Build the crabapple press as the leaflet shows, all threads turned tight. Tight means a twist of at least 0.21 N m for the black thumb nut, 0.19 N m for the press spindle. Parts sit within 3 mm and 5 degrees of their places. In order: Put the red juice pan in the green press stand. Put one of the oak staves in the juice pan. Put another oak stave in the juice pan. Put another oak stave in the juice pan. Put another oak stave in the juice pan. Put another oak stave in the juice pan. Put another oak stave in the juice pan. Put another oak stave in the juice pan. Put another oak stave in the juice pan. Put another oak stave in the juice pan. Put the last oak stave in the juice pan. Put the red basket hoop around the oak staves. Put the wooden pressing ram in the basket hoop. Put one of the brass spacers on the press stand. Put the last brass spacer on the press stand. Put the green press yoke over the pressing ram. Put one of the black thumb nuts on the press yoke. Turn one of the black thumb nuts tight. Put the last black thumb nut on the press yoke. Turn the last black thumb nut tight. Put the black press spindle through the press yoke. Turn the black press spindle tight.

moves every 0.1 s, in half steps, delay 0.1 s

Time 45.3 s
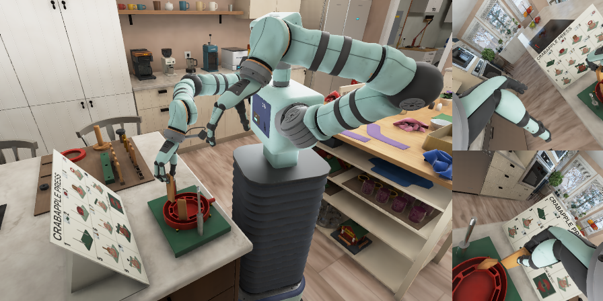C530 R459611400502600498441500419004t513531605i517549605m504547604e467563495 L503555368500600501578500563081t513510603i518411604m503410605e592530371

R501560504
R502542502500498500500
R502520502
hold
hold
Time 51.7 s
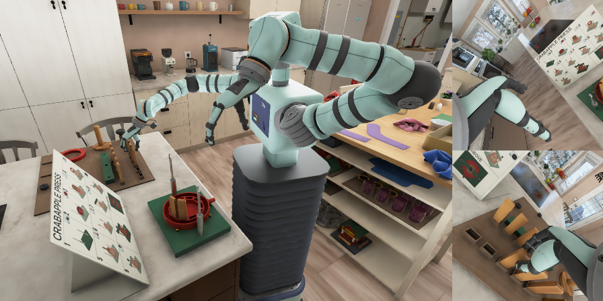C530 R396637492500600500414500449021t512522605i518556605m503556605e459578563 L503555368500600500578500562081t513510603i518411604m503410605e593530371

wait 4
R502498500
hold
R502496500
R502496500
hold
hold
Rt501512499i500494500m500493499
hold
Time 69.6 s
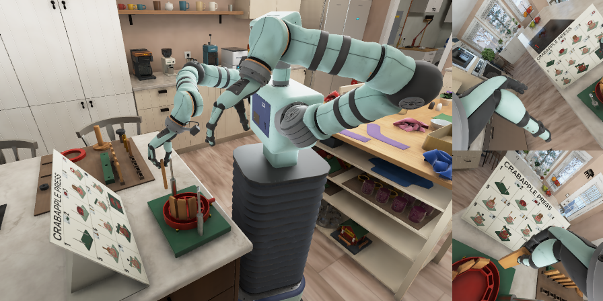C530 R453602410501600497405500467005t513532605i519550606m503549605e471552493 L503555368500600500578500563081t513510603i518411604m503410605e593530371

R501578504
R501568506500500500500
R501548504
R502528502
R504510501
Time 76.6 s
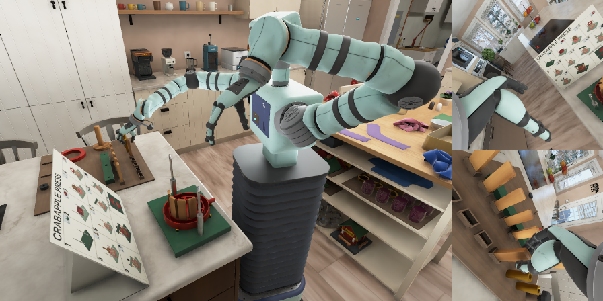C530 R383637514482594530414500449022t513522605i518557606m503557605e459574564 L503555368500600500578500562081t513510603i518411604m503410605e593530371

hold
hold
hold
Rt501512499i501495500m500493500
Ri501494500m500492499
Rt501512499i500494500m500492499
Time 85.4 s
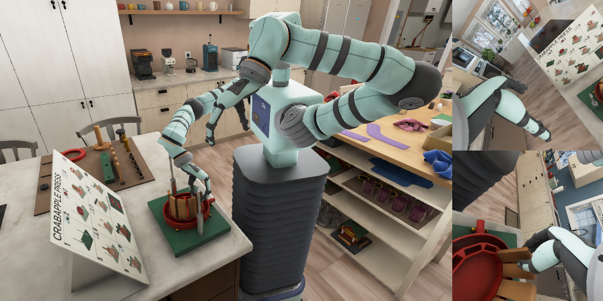C530 R479631407493595469596498472018t510526604i518556605m503556605e467588497 L503555368500600500578500562081t513510603i518411604m503410605e593530371

hold
hold
R503480504t503496500m500501500
R501462504500502500500
R497446505499516496500
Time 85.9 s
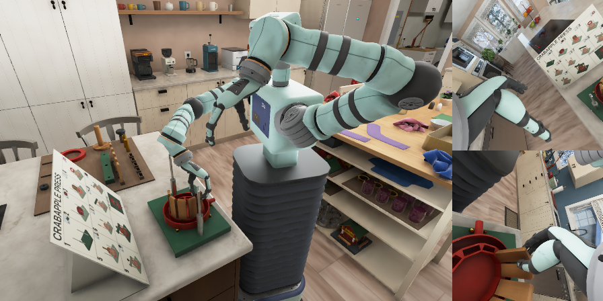C530 R479629407493595469596498471019t511524604i518556605m503556605e467588497 L503555368500600500578500562081t513510603i518411604m503410605e593530371

R489436506501532494500
R466434515502548491500
R443440523502560489500
R424450530500558490500e473462552
R411462535500552490500e479466549
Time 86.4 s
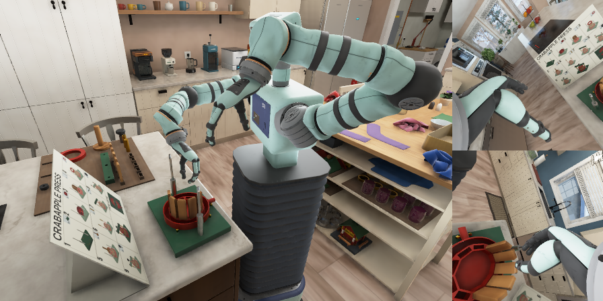C530 R469613410488596474577493436022t513522604i518556605m503557605e461578505 L503555368500600501578500562081t513510603i518411604m503410605e592530371

R407472536500548492500e483472542
R405478536502548491500
R405482538502550491500
R407488544500554492500
R410494550500556492500
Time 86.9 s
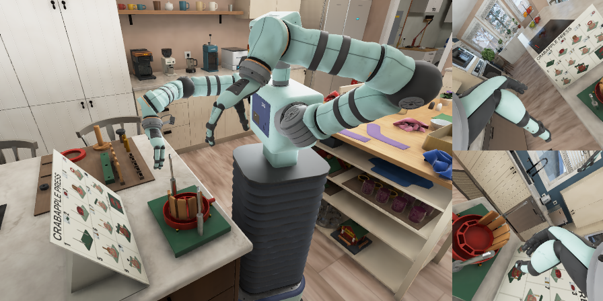C530 R443607420486597482538488408022t513522604i518556605m503557605e456571518 L503555368500600501578500562081t513510603i518411604m503410605e593530371

R410498553502554491500
R413502557502554491500
R418508560502556491500e498474535
R420514564502554491500
R423516565502552491500
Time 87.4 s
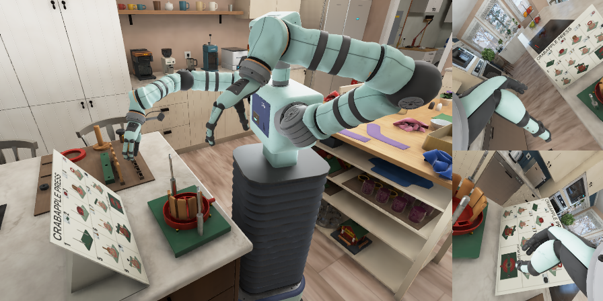C530 R421609433488599490490489401022t513522604i518556605m503557605e455565528 L503555368500600500578500562081t513510603i518411604m503410605e593530371

R425522569500548492500
R430526570501546494500
R434534569503548493500
R435542567502552491500
R447552553502558489500e502502487
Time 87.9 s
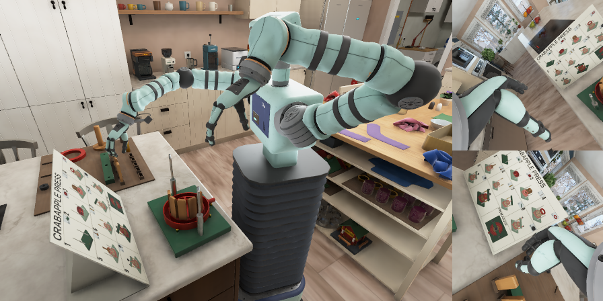C530 R399617453494600497441494419022t513522604i518556605m503557605e454565535 L503555368500600500578500562081t513510603i518411604m503410605e593530371

R462558538502558491500
R479556520503544493500
R495554507503528495500
R503546504502514500500
R503534504
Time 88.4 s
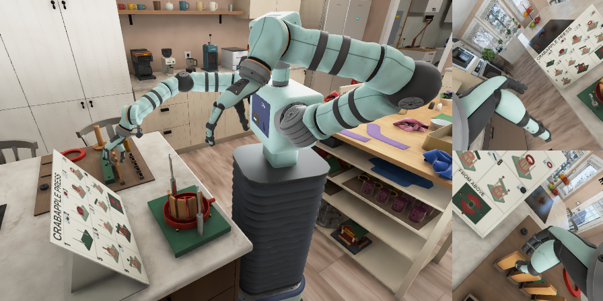C530 R391633460500600500414500449022t513522604i518556605m503557605e454568530 L503555368500600500578500562081t513510603i518411604m503410605e593530371

R502516502
hold
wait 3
R502498502
hold
hold
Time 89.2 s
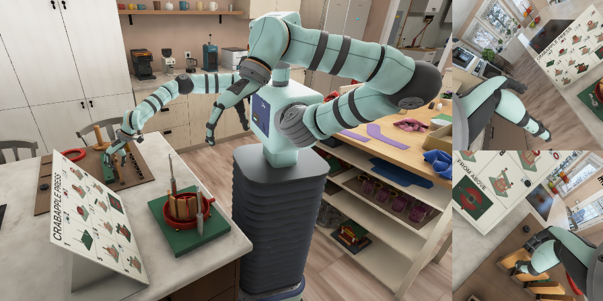C530 R391637460500600500414500449022t513522604i518556605m503557605e454570529 L503555368500600500578500562081t513510603i518411604m503410605e593530371

hold
Rt500508500i501495500m500493499
Rt500509500
Rt501509500i500495500m500493499
Rt501509499i500494499m500492498
Rt501508499i499493499m500492498
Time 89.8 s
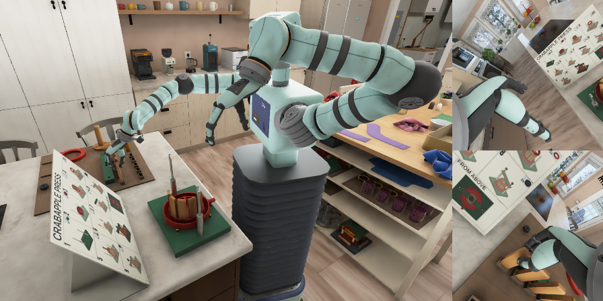C530 R391637460500600500414500449008t513530604i518552605m503550604e454571529 L503555368500600500578500562081t513510603i518411604m503410605e593530371

Rt501512498m500492498
Rt501514497i500494500m501492498
R502498502t501517495i500493499m501491497
Rt501519494m501490495
Rt500519493m500489494
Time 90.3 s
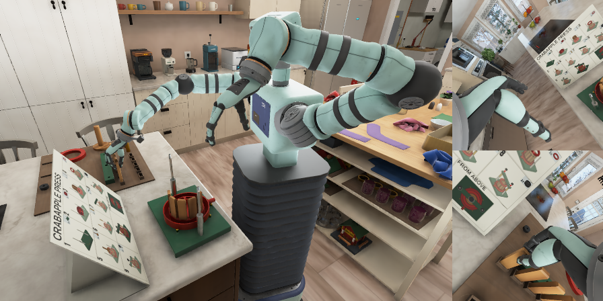C530 R391637460500600500414500449005t513531606i519549606m504547606e454570529 L503555368500600500578500562081t513510603i518411604m503410605e593530371

hold
hold
hold
Re500526508
R502500502e501544516
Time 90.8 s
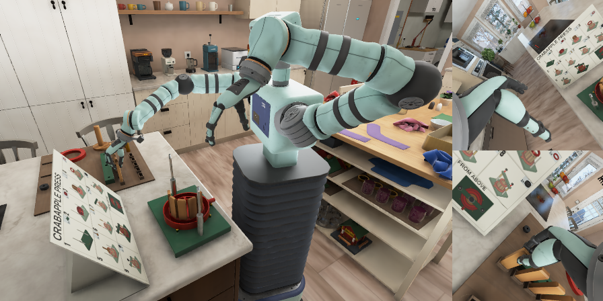C530 R391637460500600500414500449005t513531606i519549606m502547605e454570529 L503555368500600500578500562081t513510603i518411604m503410605e593530371

R503500504e500546512
Re501546508
R502490502e503532506
R501474504
R506452501500506500500
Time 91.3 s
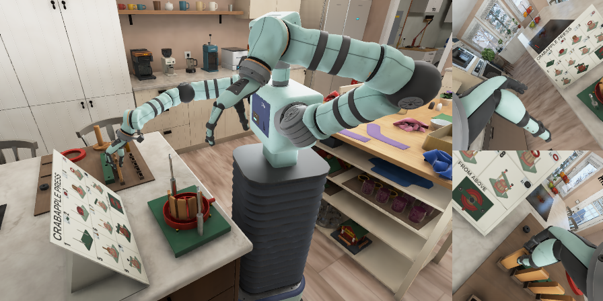C530 R391635460500600500414500449005t513531606i519549606m502547605e455581532 L503555368500600500578500562081t513510603i518411604m503410605e593530371

R513430495500516500500
R531422482498524500500
R553426466498528498500
R571440454500530498500
R580454448500528500500
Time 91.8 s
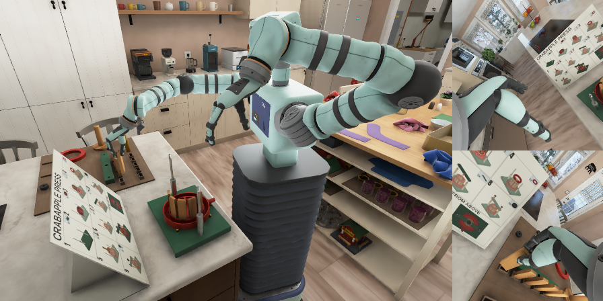C530 R400618454500600499406500466004t513531606i519549606m502547605e454571531 L503555368500600500578500563081t513510603i518411604m503410605e593530371

R585464443498526500500
R587466443498526498500
R585468445500526498500e518458435
R585468445500526498500e525454428
R587468443498528498500
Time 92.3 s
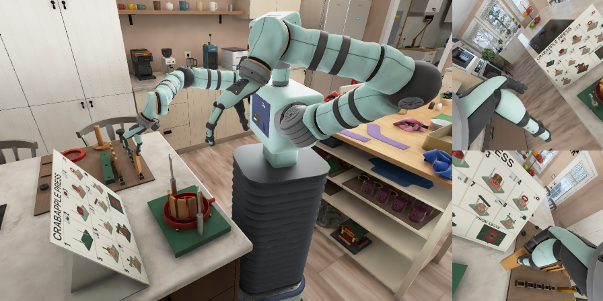C530 R423609439500600498400500491004t513531606i519549606m502547605e457560518 L503555368500600500578500562081t513510603i518411604m503410605e593530371

R587466443498528500500
R587470443500526500500
R585470443500522498500
R582480448498524498500
R575494453498528500500
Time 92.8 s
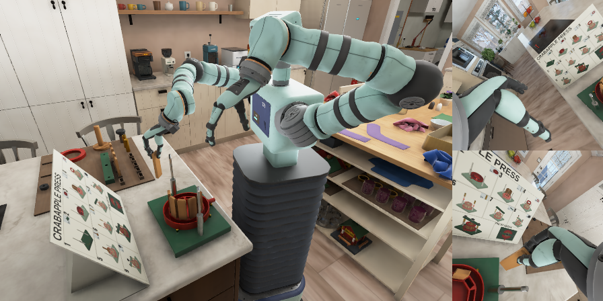C530 R446602422500600497401500515004t513531606i519549606m502547605e469549497 L503555368500600500578500563081t513510603i518411604m503410605e593530371

R555518465498526500500
R526550485498516498500
R506570501e495550485
R499576506500502500500e492554491
R501566504e498546490
